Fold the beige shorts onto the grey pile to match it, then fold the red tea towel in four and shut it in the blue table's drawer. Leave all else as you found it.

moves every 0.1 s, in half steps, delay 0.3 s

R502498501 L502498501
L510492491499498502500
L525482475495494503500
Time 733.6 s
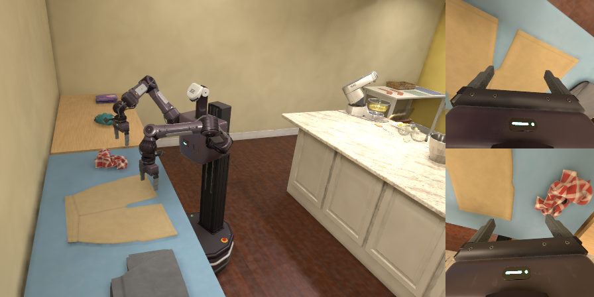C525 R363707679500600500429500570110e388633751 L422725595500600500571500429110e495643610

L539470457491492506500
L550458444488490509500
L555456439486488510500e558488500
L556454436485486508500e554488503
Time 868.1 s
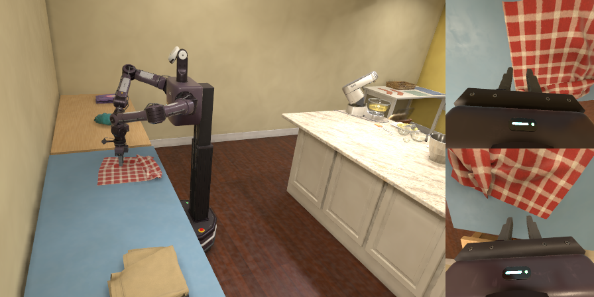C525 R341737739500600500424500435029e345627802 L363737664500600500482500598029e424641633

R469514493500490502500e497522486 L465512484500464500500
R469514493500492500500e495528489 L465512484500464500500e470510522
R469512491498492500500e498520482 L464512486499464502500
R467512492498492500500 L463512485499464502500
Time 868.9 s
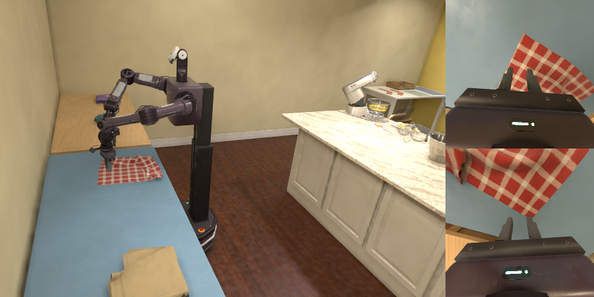C525 R326744735500600500434500425029e344634796 L346744657500600500432500573029e413647641

R478510495500494502500 L475510490498472500500
R487506499500496500500 L486504493500482502500
R496500501 L496500499500492502500
L502498501
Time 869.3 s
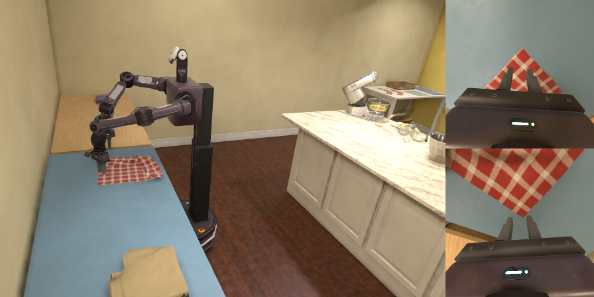C525 R319747732500600500439500420029e344638792 L337748653500600500414500552029e406651647

R502498501
hold
R500502502 L502500501
R502512500 L502512501
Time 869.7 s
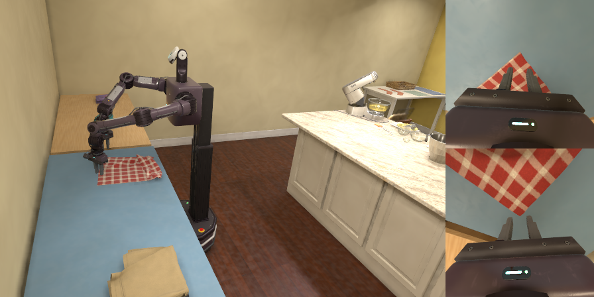C525 R317748732500600500441500419029e344639791 L335748652500600500410500544029e405652649

R504524499 L502524501
R504536499498498500500 L502536501500502500500
R502544501e498544492 L500544502
R502548501500498500500e502548485 L502546501
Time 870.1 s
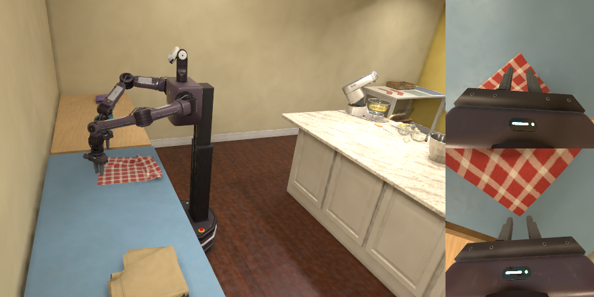C525 R317749732500600500441500419029e344640790 L335750652500600500410500544029e405653649

R502546501e506540482 L503544503498502500500
R504534501 L502534501
R504520501 L504520501
R502506500 L502506501
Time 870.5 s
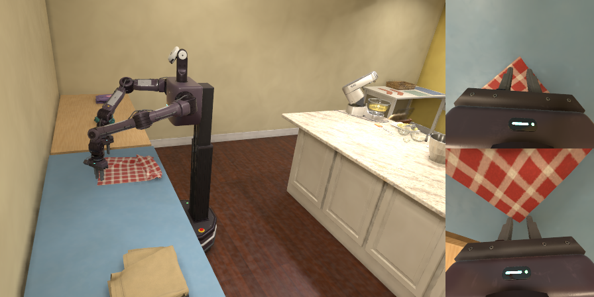C525 R317759732500600500442500419029e344648789 L335759652500600500411500545029e403658653

R502502501 L504502501
hold
hold
hold
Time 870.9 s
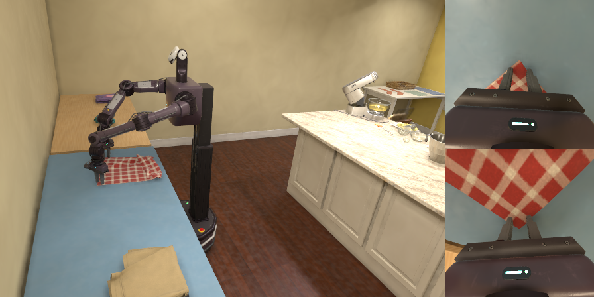C525 R317765731500600500442500418029e345652787 L335765652500600500411500546029e402661655

hold
hold
L505496503
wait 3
R502500501 L504500501
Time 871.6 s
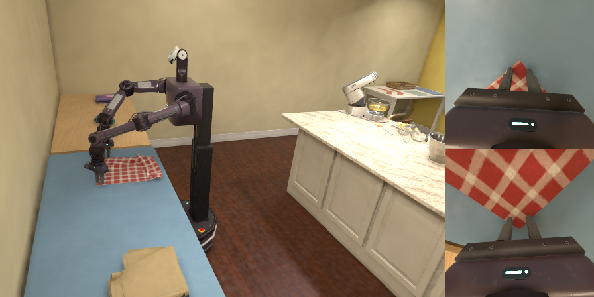C525 R317765731500600500442500418029e345652787 L335765652500600500411500546029e402661655

R502502501 L504502501
R502504501 L505504503
R502504501 L505506503
R503506503
L505506503
hold
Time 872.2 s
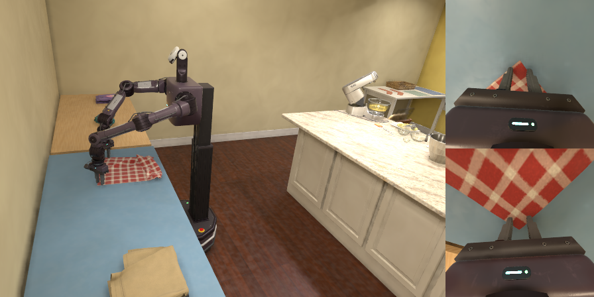C525 R317765731500600500442500418029e345652787 L335765652500600500411500546029e402662655

hold
hold
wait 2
L505504503
hold
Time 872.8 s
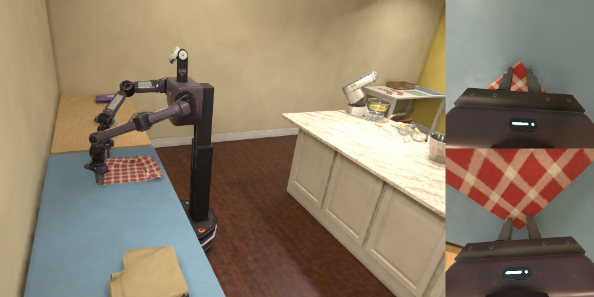C525 R317765731500600500442500418029e345652787 L335765652500600500411500546029e402662655

hold
R502506501500500500490 L505504503500500500490
R502506501500500500490 L505504503500500500490
R503504503500500500490 L505504503502500500490
hold
L502504501500500500490
R502504501500500500490 L502504501500500500490
R502506501500500500490 L504504501500500500490
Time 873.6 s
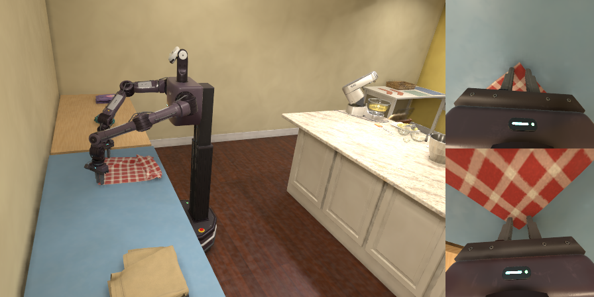C525 R317765731500600500442500418028e345652787 L335765652500600500411500546019e402662655

R502506501500500500490
R502504501 L502504501500500500493
hold
R501506504500500500495 L504504501498500500495
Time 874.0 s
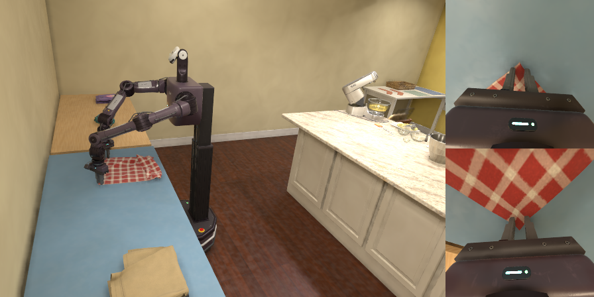C525 R317765731500600500442500419020e345652786 L335765652500600500411500546014e402662655

R501506504500500500495
R501504504
hold
hold
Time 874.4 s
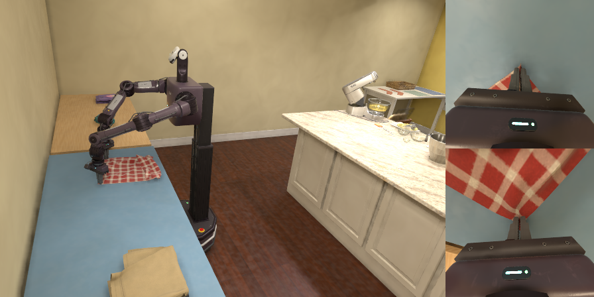C525 R317765731500600499442500418000e345652787 L335765652499600500411500546002e402662655

R501506504
L504502501
hold
R501504504 L504504501
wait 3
R501506504
hold
hold
R501504504
hold
hold
R501506504
hold
R501504504
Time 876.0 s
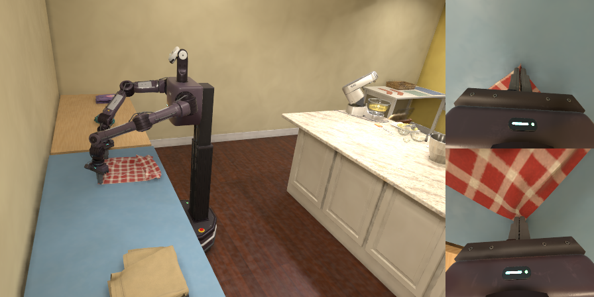C525 R317765731500600499442500418000e345652787 L335765652499600500411499546002e402662655

hold
hold
R501506504
hold
R501504504
hold
hold
R501506504
hold
R501504504
hold
hold
R501506504
hold
hold
R501504504
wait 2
R501506504
hold
R501504504
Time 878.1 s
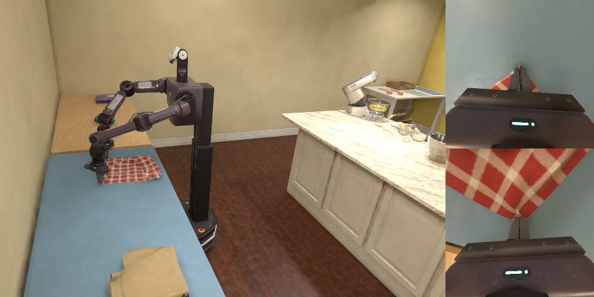C525 R317765731500600499442500418000e345652787 L335765652499600500411499546002e402662655

hold
hold
R501506504
hold
R501504504
hold
hold
R501506504
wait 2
R503500503500500500538
R503494503
R502488501502500501500
R502484500 L504504501
R504484499
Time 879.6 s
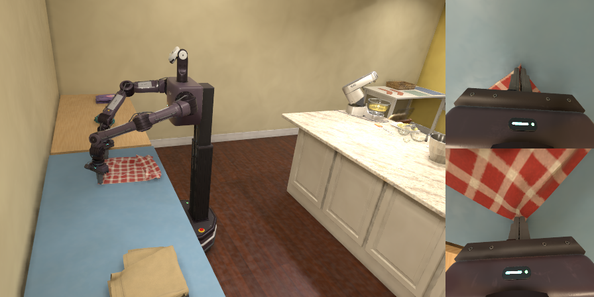C525 R317765731500600499442500418000e345652787 L335765652499600500411499546002e402662655

R504486501
hold
hold
hold
